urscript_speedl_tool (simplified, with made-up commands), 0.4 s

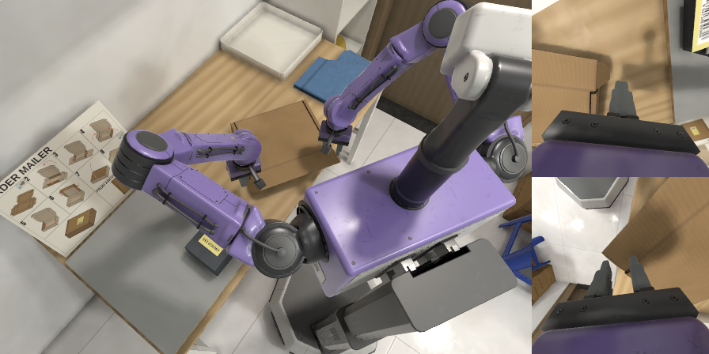R 208 988 611, 4 100 1, -97 4 26, 34. L -84 990 494, -8 100 -1, -93 -8 -37, 0. Base. Camera 1867, -1 89 46, 100 1 0

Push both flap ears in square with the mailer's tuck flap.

right: speedl(in_tool([-0.066, -0.118, 0.007, 0.04, -0.07, -1.24]), a=5)
right: rq_move(255)
left: speedl(in_tool([0.000, 0.000, 0.000, 0.00, 0.00, 0.00]), a=5)
left: rq_move(254)
set_base([0.000, 0.000, 0.000])
